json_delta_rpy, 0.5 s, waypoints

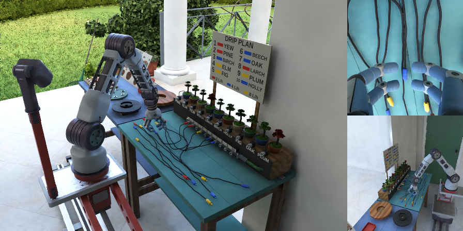R 487 -475 38, -2 -13 -99, 18 97 -13, 21, tips 19 -19 130, 18 19 131, -18 19 131, -18 -19 131. Base. Camera -831 299 915, 73 -50 -46, -56 -83 0

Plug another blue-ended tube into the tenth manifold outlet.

{"arm": {"position": {"x": -0.7, "y": -3.7, "z": -37.2}, "rotation": {"roll": -2.0, "pitch": 0.1, "yaw": -1.3}, "index": {"index_x": 0.0, "index_y": 0.4, "index_z": 0.2}, "middle": {"middle_x": 0.0, "middle_y": -0.2, "middle_z": -0.1}, "ring": {"ring_x": 0.0, "ring_y": -0.3, "ring_z": 0.2}}}
